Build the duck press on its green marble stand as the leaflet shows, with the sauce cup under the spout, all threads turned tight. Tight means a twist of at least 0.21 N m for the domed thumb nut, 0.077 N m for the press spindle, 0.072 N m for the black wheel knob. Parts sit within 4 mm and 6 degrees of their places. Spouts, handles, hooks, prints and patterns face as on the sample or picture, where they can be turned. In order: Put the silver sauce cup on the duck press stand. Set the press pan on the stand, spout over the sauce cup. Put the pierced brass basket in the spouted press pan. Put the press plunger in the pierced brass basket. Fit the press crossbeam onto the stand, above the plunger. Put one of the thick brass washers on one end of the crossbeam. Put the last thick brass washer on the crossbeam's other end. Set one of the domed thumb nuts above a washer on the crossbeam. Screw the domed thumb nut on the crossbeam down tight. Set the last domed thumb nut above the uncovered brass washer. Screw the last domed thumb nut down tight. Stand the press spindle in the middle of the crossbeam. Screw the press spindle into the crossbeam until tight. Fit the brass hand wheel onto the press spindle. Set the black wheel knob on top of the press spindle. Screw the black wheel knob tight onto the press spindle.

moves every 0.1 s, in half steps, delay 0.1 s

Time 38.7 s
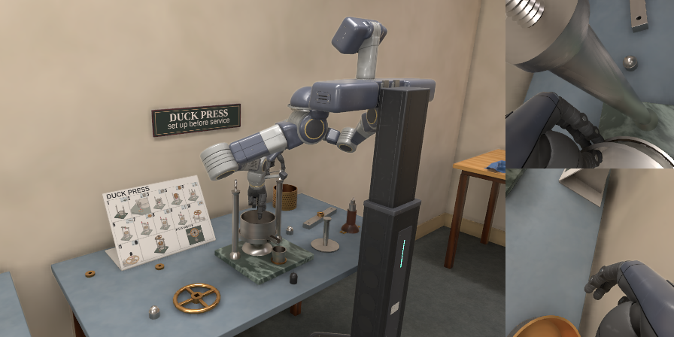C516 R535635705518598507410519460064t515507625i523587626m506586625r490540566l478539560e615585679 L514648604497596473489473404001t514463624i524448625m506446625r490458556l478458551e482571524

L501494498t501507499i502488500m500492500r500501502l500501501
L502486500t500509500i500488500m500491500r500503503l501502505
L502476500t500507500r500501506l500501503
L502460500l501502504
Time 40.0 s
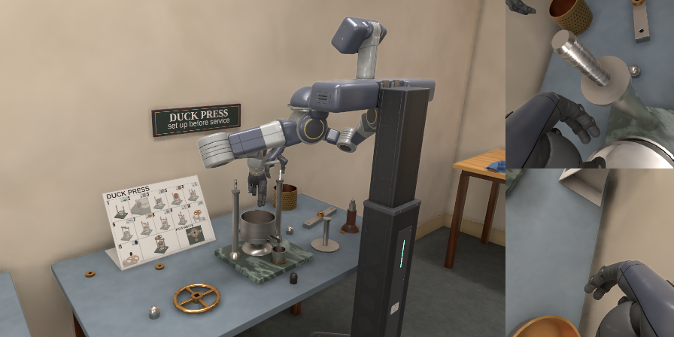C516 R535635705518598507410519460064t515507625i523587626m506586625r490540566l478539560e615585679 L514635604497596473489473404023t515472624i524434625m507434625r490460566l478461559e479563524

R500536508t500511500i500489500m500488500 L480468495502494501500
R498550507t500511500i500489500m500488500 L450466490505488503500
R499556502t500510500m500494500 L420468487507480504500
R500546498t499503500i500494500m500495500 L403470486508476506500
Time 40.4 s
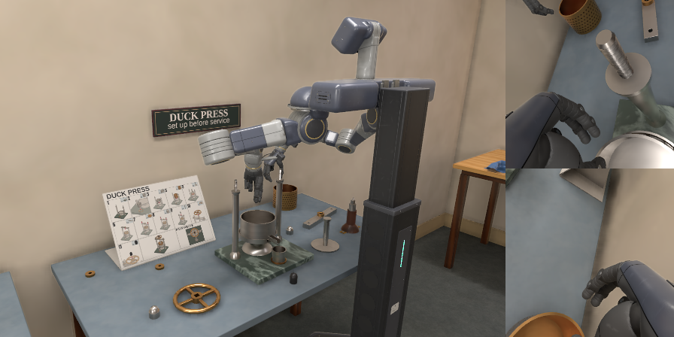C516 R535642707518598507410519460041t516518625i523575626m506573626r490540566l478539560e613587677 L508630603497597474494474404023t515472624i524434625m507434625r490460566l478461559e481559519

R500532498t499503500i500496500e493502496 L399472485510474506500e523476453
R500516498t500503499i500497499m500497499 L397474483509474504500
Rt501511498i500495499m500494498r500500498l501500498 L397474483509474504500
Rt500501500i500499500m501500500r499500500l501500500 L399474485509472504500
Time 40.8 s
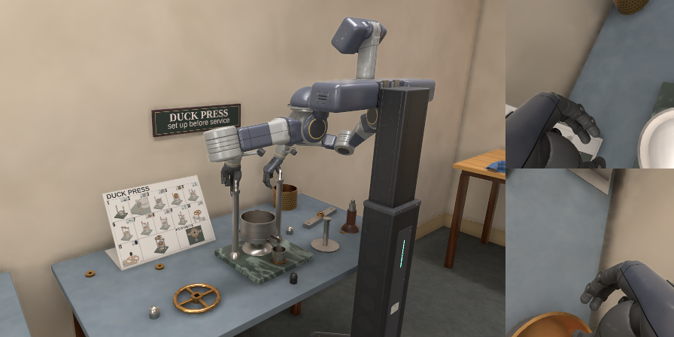C516 R534650707518598507410519460031t515523625i523569626m506569626r490540566l478539560e612588676 L489624600498598480511480403023t515472624i524434625m507434625r490460566l478461559e486554508

Rm500502501r500500501 L399474485509472504500e511496485
Rm500503501l500500501 L399474485509474504500e505496495
L399474485509474504500e501496498
L399474485509472504500
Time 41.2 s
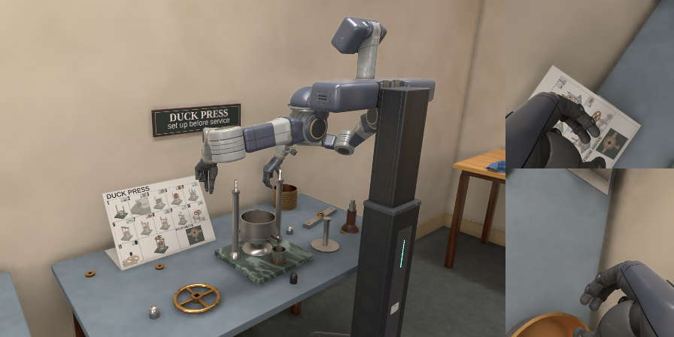C516 R534650706518598507410519460027t515526624i523568625m506568625r490540566l479539560e612588676 L463618597499599487534488407023t515472624i524434625m507434625r490460566l478461559e490553503

L397472483507472504500
L399474485509472502500
L401474486509472502500e487500520
L414476485506476500500e483492523
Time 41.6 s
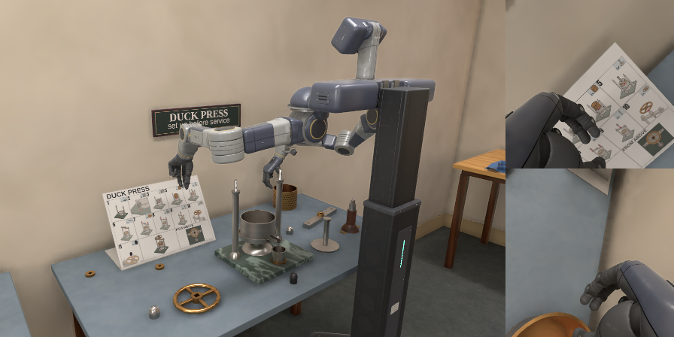C516 R534650706518598507410519460028t515525625i523568625m506568625r490540566l479539560e612588676 L439612593500600494553495416023t515472624i524434625m507434625r490460566l478461559e489554504

L429480487506480500500e487498520
L449484493505484503500e491500515
L468488496502490501500e493496512
L484496496
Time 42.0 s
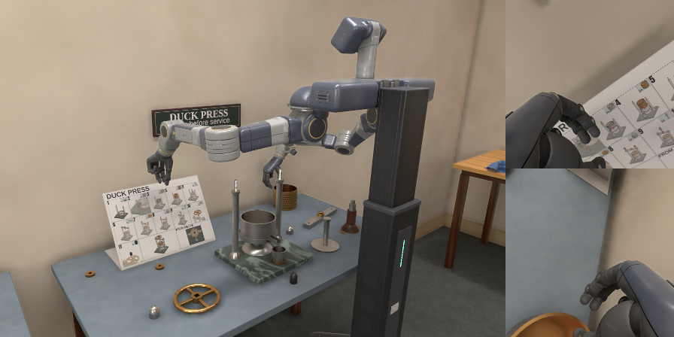C516 R534650707518598507410519460028t515525625i523568625m506568625r490540566l479539560e612588676 L423608591500600499566499425023t515472624i524434625m507434625r490460566l478461559e486553508

L498496499
L504496501500500502500
hold
hold
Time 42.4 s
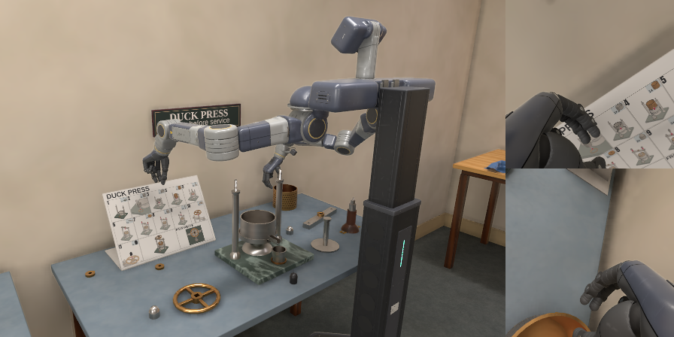C516 R534650706518598507410519460028t515525625i523568625m506568625r490540566l479539560e612588676 L420608590500600499568499426023t515472624i524434625m507434625r490460566l478461559e485553509

hold
L502498500
hold
R504500501
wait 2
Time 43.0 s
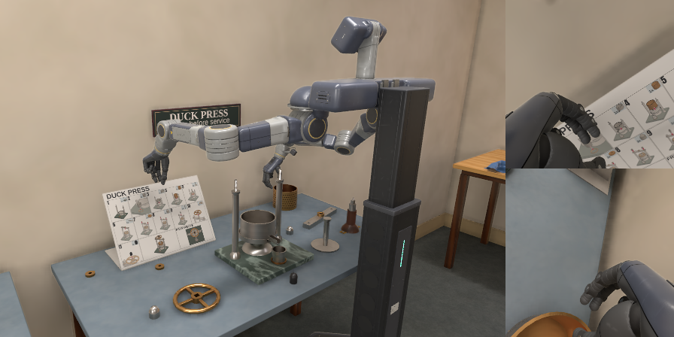C516 R534650707518598507410519460028t515525625i523568625m506568625r490540566l479539560e612588676 L420608590500600500568500426023t515472624i524434625m507434625r490460566l478461559e485553509

hold
R504508499
R504518499502500501500
R502528500
R502532500
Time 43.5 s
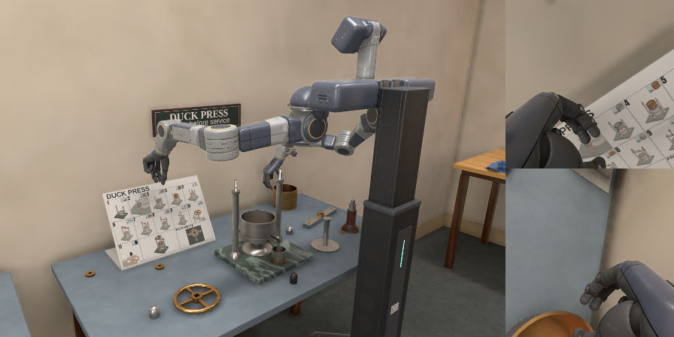C516 R534652707518598507410519460028t515525625i523568625m506568625r490540566l479539560e612589675 L420608590500600500568500426023t515472624i524434625m507434625r490460566l478461559e485553509

R504532499
R504528499
R501520498
R502512500 L504498499
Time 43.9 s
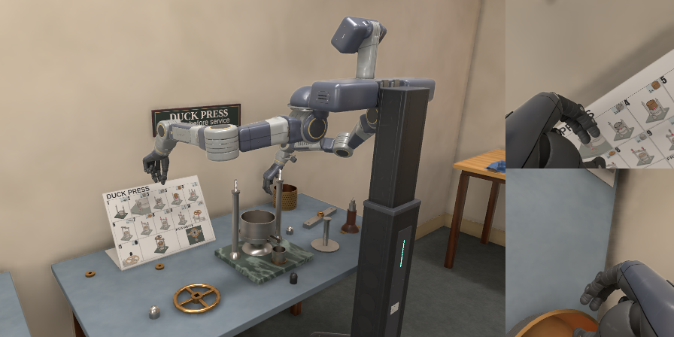C516 R534659707517598508410519460028t515525625i523568625m506568625r490540566l479539560e610590674 L420608590500600500568500426023t515472624i524434625m507434625r490460566l478461559e485553509

hold
R504500499
hold
hold
R502500500t500506500i500495500m500495500
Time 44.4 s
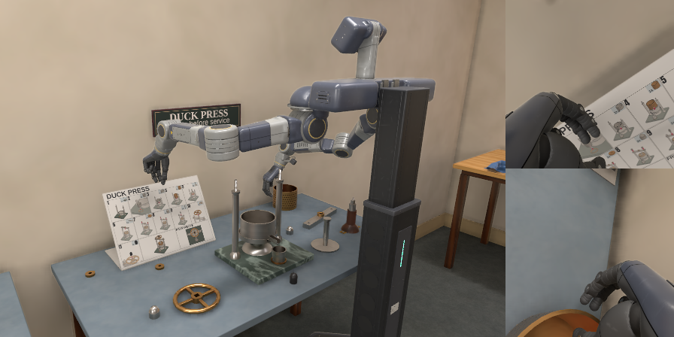C516 R534661707517598508410519460028t515525625i523568625m506568625r490540566l479539560e609591673 L420608590500600500568500426023t515472624i524434625m507434625r490460566l478461559e486553509

hold
Rt500506500i500495500m500495500
Rt500505500i500495500m500495500
Rt500505500i500495500m500495500
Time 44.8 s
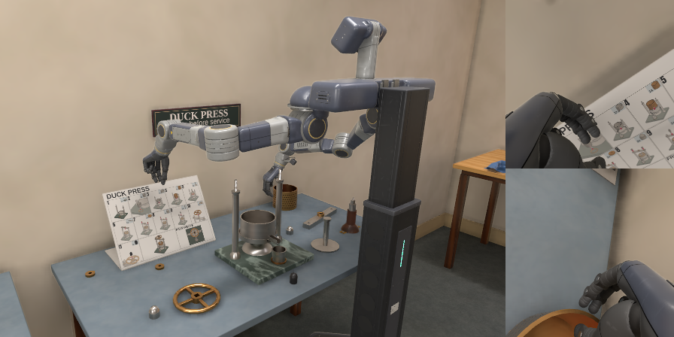C516 R534662707517598508410519460018t515530625i523563625m506563625r490540566l479539560e609591673 L420608590500600500568500426023t515472624i524434625m507434625r490460566l478461559e486553509

Rt500505500i500495500m500495500
Rt500505500i500494500m500495500
Rt500505500i500494500m500495500
R504500499t500505500i500494500m500495500
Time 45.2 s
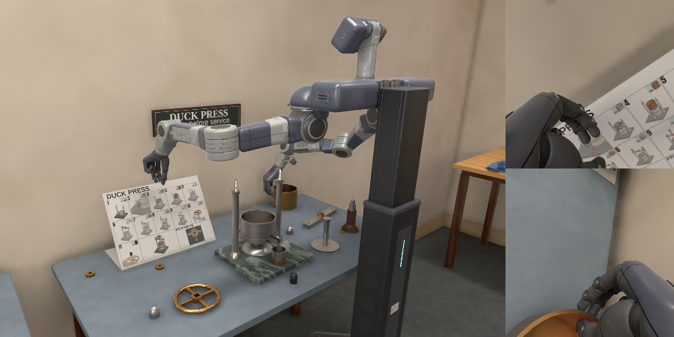C516 R534661707517598508410519460006t515536625i524557626m506557626r490540566l479539560e609591673 L420608590500600500568500426023t515472624i524434625m507434625r490460566l478461559e486553509

Rt500502500
Rt501512495i499495497m500496497r500500499l500500499
Rt503528487i497488494m499489493r500500497l500500497
Rt506541475i495481489m498483488
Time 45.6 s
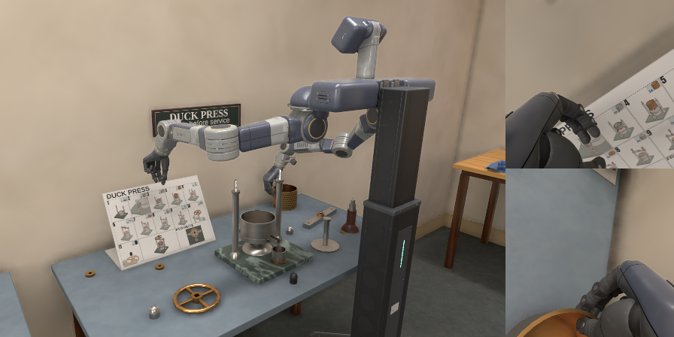C516 R534662707517598508410519460000t515538625i524552626m506553625r490540566l479539560e609591673 L420608590500600500568500426023t515472624i524434625m507434625r490460566l478461559e485553509

Rt506540475i495480489m498482489r500500497l501500497
Rt507541474i494480489m498481488r500500497l501501498
Rt507540475l501501498
Rr499500497l500500498
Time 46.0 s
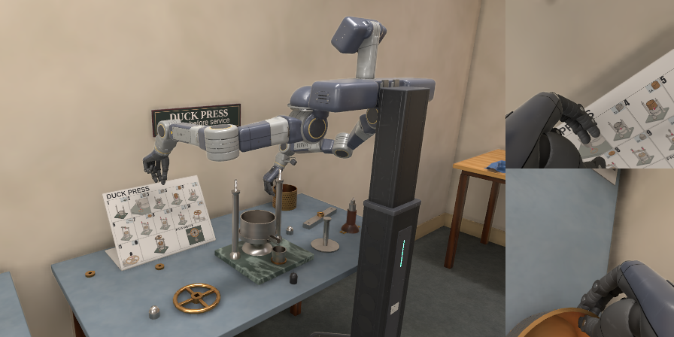C516 R534662707517598508410519460000t514541624i523551625m506552624r491540562l479540556e609591673 L420608590500600500568500426023t515472624i524434625m507434625r490460566l478461559e486553509

Rl500500498
Rr500500497l500500498
hold
Rr500501498l500501498
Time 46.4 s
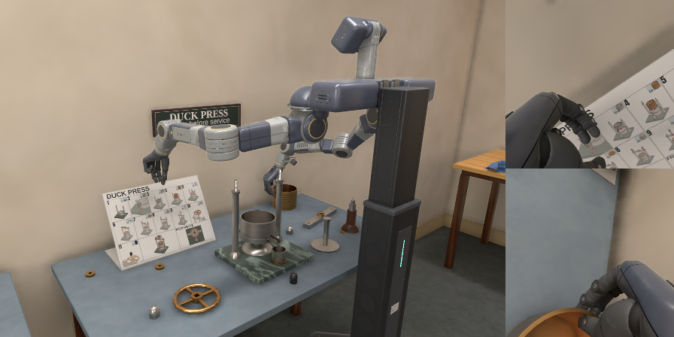C516 R534662707517598508410519460000t515541624i525551625m506552624r490540559l479540553e609591673 L420608590500600500568500426023t515472624i524434625m507434625r490460566l478461559e486553509

hold
R501494498
Rr500501499l500501499
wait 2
R504478499r499501499
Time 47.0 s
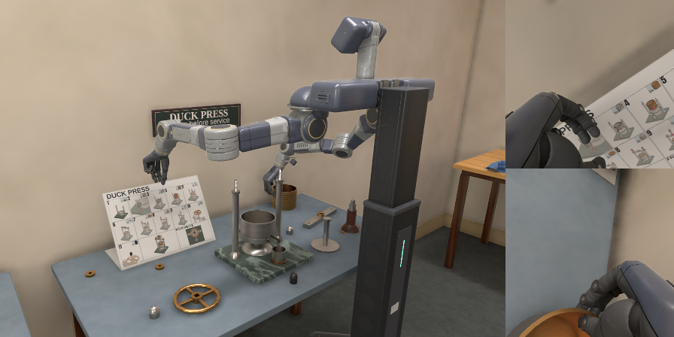C516 R534662707517598508410519460000t515541624i525551625m506552624r490542557l478542551e609591673 L420608590500600499568500426023t515472624i524434625m507434625r490460566l478461559e486553509

R503458497
R493438487500504500500
R478430472502508500500
R461430454504512499500e498490509
